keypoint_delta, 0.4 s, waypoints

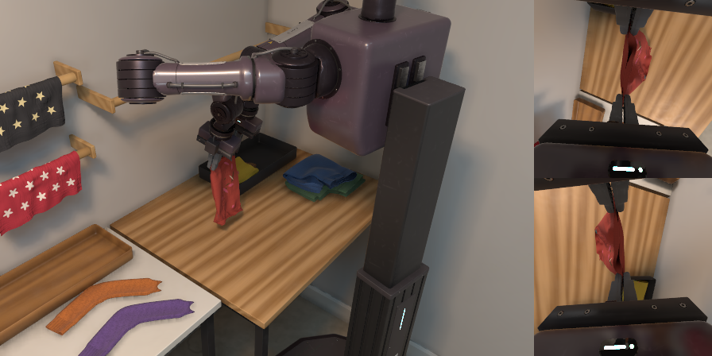R -84 749 1325, -29 95 9, -85 -30 42, 3. L -135 750 1221, -22 95 21, 86 29 -42, 2. Base. Camera 1822, 1 54 84, 100 -3 0

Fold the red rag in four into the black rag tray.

R526492510459486519469483515 L523492510461486521471483517 B500500500
